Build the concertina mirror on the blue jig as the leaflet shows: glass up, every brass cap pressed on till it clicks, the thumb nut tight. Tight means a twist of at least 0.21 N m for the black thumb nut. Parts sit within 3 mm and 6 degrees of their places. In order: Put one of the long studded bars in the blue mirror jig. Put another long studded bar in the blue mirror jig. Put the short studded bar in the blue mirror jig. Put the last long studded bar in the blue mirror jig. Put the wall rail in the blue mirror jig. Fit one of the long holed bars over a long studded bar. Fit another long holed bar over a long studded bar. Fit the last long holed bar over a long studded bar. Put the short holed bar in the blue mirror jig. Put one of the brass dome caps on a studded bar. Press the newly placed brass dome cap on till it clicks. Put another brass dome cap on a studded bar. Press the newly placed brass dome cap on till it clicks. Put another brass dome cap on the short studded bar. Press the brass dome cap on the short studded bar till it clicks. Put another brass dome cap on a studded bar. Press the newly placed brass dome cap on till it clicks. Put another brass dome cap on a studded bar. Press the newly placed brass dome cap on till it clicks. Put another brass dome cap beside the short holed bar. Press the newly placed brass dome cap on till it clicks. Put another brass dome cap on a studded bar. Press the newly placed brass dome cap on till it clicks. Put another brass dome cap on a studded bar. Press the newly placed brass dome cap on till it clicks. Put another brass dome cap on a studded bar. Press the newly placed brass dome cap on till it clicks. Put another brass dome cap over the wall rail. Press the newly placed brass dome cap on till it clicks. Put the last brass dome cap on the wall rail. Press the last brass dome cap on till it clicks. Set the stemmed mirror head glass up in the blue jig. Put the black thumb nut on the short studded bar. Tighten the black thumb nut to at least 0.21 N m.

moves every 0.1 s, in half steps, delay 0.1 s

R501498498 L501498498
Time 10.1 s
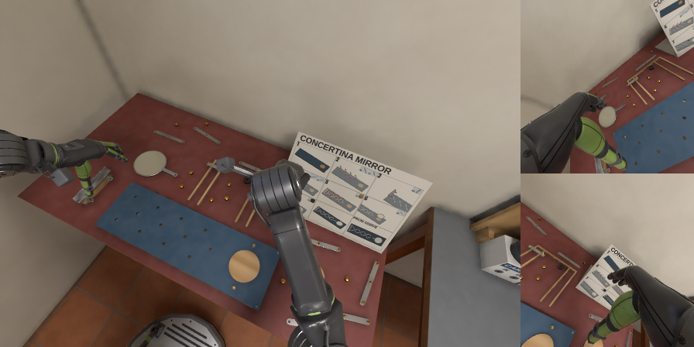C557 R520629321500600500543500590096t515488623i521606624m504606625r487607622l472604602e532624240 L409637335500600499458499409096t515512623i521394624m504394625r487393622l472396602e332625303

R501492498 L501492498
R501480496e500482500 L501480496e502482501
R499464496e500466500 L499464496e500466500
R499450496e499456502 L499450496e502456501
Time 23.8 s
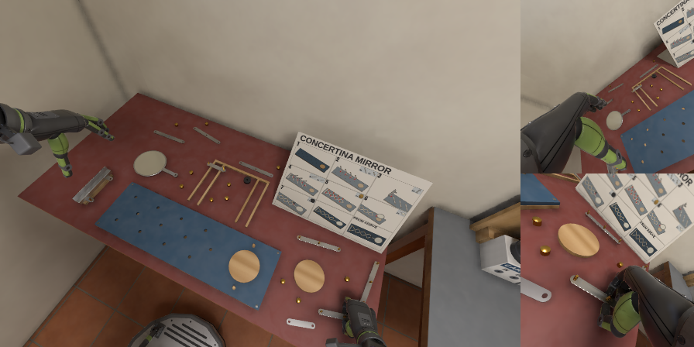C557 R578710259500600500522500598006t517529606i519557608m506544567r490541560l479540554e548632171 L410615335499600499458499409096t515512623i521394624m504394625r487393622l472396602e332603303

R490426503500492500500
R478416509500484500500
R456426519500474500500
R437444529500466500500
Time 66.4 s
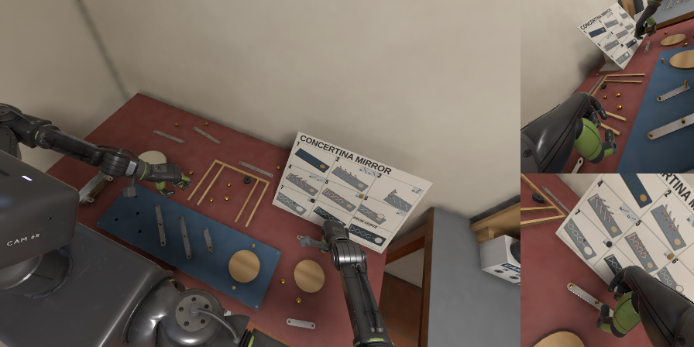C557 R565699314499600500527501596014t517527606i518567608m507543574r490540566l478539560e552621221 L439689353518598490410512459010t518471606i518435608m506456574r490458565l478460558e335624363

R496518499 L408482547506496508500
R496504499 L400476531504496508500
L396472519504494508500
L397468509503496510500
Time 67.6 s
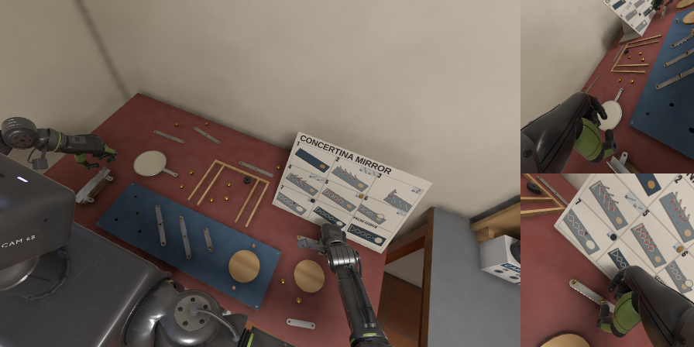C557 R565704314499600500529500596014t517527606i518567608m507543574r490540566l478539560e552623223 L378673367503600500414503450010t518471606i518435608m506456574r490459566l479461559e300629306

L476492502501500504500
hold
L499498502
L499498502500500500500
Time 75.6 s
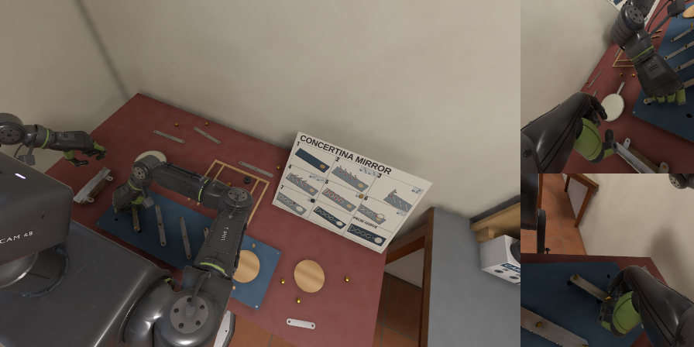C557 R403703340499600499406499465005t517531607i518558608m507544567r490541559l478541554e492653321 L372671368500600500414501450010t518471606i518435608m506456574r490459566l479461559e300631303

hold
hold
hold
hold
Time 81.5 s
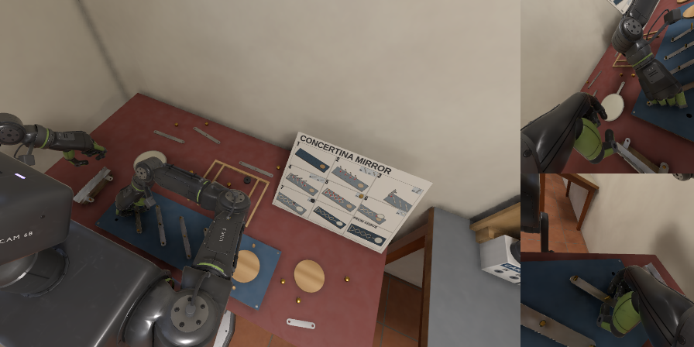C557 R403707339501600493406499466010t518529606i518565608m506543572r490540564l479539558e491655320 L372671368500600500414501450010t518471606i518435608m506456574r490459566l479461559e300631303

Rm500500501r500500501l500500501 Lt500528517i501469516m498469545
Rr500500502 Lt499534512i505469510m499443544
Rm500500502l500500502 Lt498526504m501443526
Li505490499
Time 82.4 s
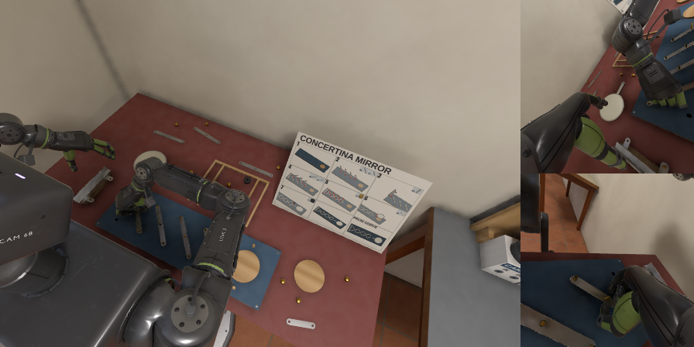C557 R403707339501600493406499466010t518529606i518565608m506543574r490540566l479539560e491655320 L372671368500600500414501450096t515512623i524395625m506394625r490459566l479461559e300631303

R503452497 L491510495500514500500t500483502i500512501m500512500
R513432498502506501500 L486514493500522500500t500485501i500511500m500512500
R528426497503514499500 L481518494500528500500t500489500i500509499m500512500
R558434497500524500500e570466494 L479522493500532500500t500489500i500510500m500512500
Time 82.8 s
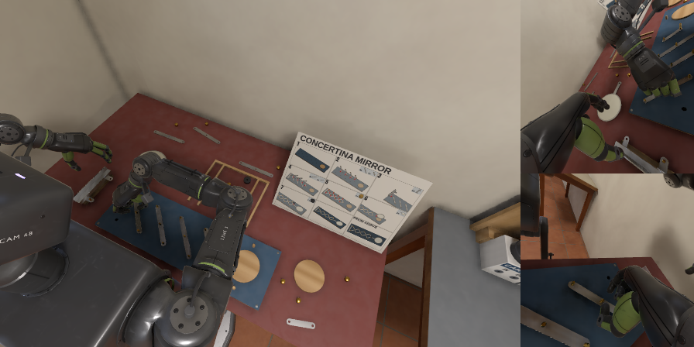C557 R404699339501600494406499467010t518529606i518565608m506543574r490540566l479539560e493651322 L370673367501600500409501458076t515497625i523407626m506405625r490459566l479461559e300631302

R584452497500532500500e594470479 L479524493500534500500t500487500i500512500m500512500
R601474496500534500500 L480524491500534500500t500488500i500512500m500512500
R605490496500534500500 L479524493501534503500t500491500i500512500m500512500
R605498496500534500500 L477526492501536503500t500501500i500501500m500501500
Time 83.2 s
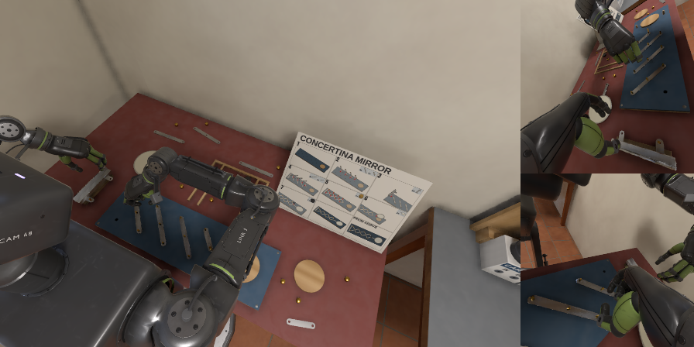C557 R420688339500600495401499488010t518529606i518565608m506543574r490540566l479539560e512645317 L366679366501600500402501481049t515483625i523420625m506419626r490459566l479461559e300631302

R602500497500534500500 L477526492500536500500t500496499i500503500m500503499r500500499l500500499
R602500497501534498500 L477526492500534500500t500501500m500501500r500500501l500500501e502500518
R604498498503534499500 L479528493499534502500t500495499i500505499m500505499r500500499l500500499e504504520
R605498496502534501500 L483528494499534502500t500497500i500504500m500504500r500500501l500500501e504496527
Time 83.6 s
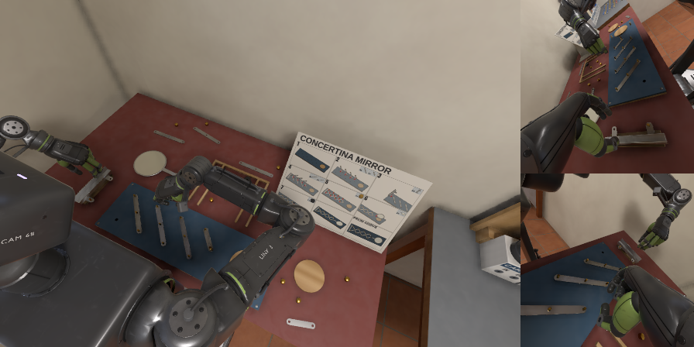C557 R442688339499600496401499514010t518529606i518565608m506543574r490540566l479539560e532645303 L361685365501600500400501507039t515479624i523425626m506425625r490459565l479461559e300631306

R605498496500534500500 L484528497502534501500i500502500m500501500
R606498494501534498500 L489526496502530501500t500495499i500502500m500501500r500500498l500500498
R603496489501534498500 L493522496500524500500t500499500i500501500r499500500l501500500
R601492477501534498500e546472404 L498518495499520502500t500496499i500503499m500503499r500500498l500500499
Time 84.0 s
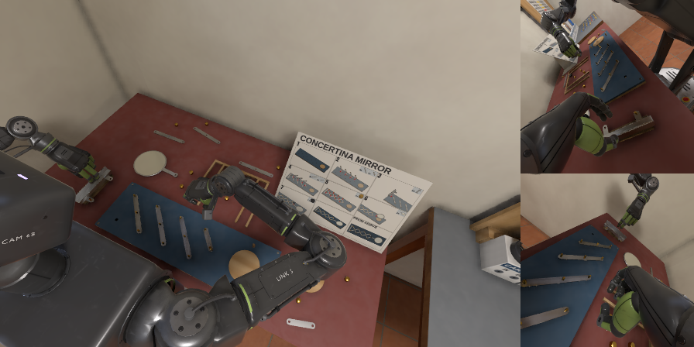C557 R465688339498600497408499539010t518529606i518565608m506543574r490540566l479539560e546642284 L357691364500600500405500531033t515476624i523429625m506428625r490459566l479461559e301629311

R598488468501534498500e539468399 L499512497500516500500t500501500i500501500m500501500r500500501l500500501
R593482456501534498500e531466392 Lt500502500i500499500r500500501l500500501
R586478445500534500500e522462385 L501500498t500503501i500499501m500500501
R581476437500534500500
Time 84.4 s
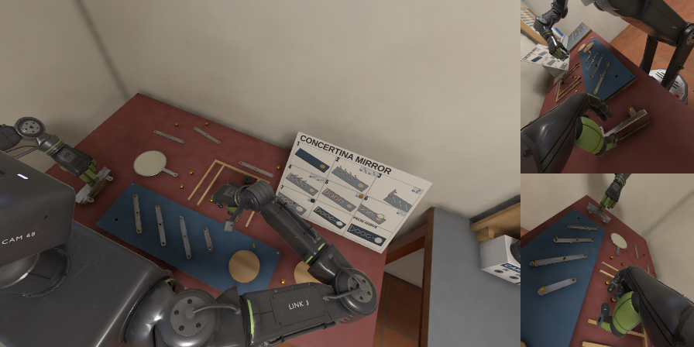C557 R486686333498600498421499561010t518529606i518565608m506543574r490540566l479539560e555636262 L357694364501600500409501542030t515475624i523431625m506429625r490460565l478461559e302628315

R578474432501534498500
R578474432501534498500
R577474435501534498500
R577476435498534499500
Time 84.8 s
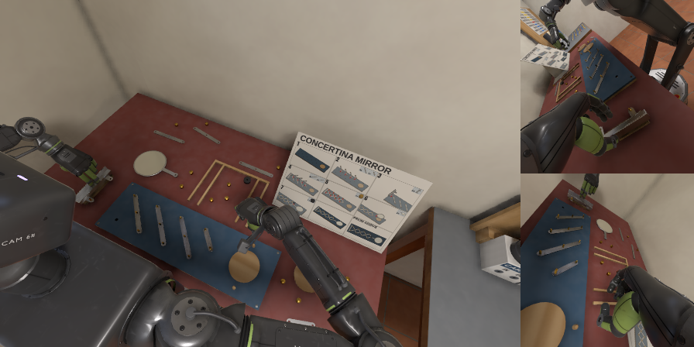C557 R504680319498600500439499579010t518529606i518565608m506543574r490540566l479539560e556626235 L357694364501600500409501542032t515477624i523430626m506430625r490460566l479461560e302628315

R578476434498534499500
R577474435501534498500
R575474437501534498500
R568478443498530499500e447468427
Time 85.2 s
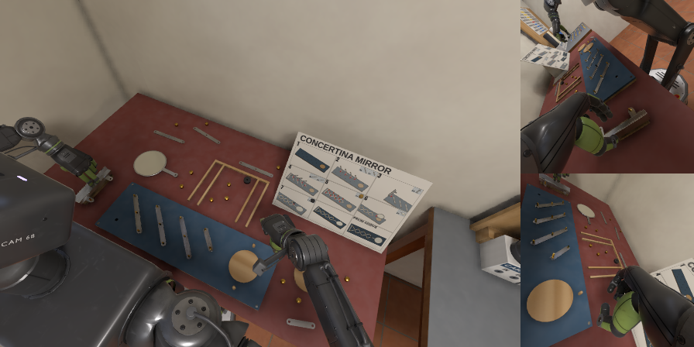C557 R520675305499600501461499592010t518529606i518565608m506543574r490540566l479539560e547614211 L357694364501600500409501542032t515477624i523430626m506430625r490460566l479461560e302628315

R559482452498524499500e454482444
R546486465500518500500
R534490474500512500500
R520494486
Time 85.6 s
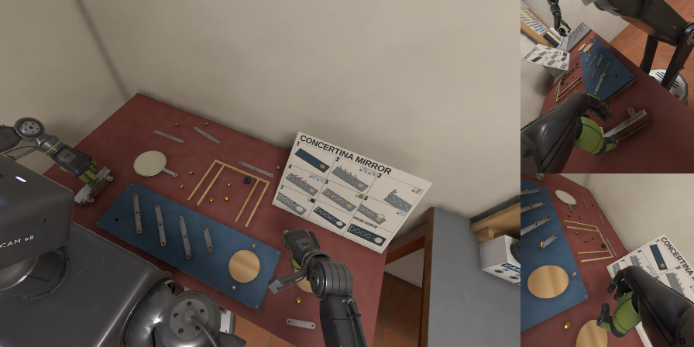C557 R533671295500600501479499598010t518529606i518565608m506543574r490540566l479539560e537609198 L357694364501600500409501542032t515477624i523430626m506430625r490460566l479461560e302628315

hold
hold
hold
hold
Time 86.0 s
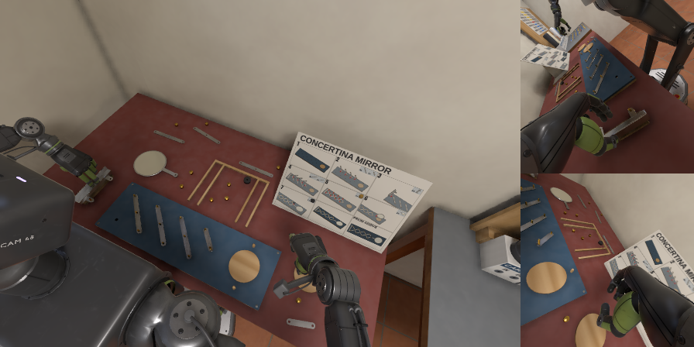C557 R535670293500600501482499598010t518529606i518565608m506543574r490540566l479539560e535608196 L357694364501600500409501542032t515477624i523430626m506430625r490460566l479461560e302628315

hold
R501500503
hold
R501500503
hold
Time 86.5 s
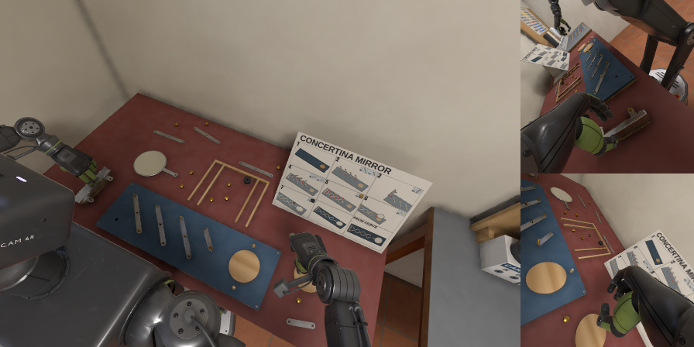C557 R535670293500600501482499598010t518529606i518565608m506543574r490540566l479539560e535608197 L357694364501600500409501542032t515477624i523430626m506430625r490460566l479461560e302628315

L502498501
L502502501
L499516502
L497528503501500503500e502484513
L497530503
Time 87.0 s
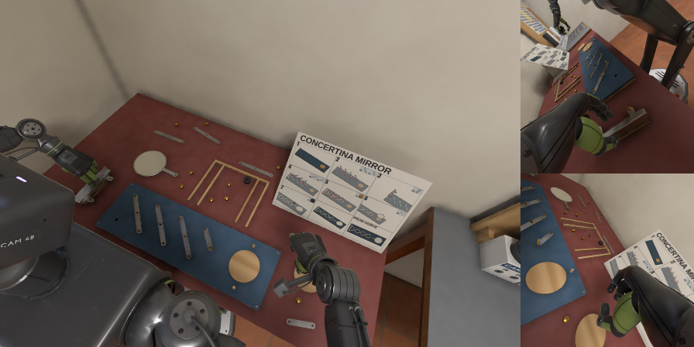C557 R535670293500600501482499598010t518529606i518565608m506543574r490540566l479539560e535608197 L357697364500600500409500542032t515477624i523430626m506430625r490460566l479461560e302628316

L497528501
L499522502
L500516500e502490511
L500510500e501486509
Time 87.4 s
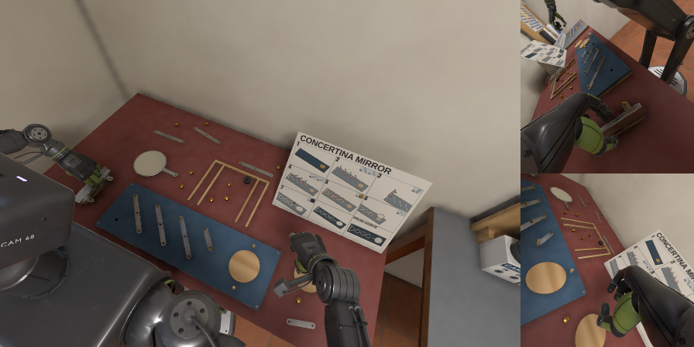C557 R535670293500600501481499598010t518529606i518565608m506543574r490540566l479539560e535608197 L356702364500600500409499542032t515477624i523430626m506430625r490460566l479461560e302625318

L500508500
R500500500
hold
Lt500494500i500506500m500505500
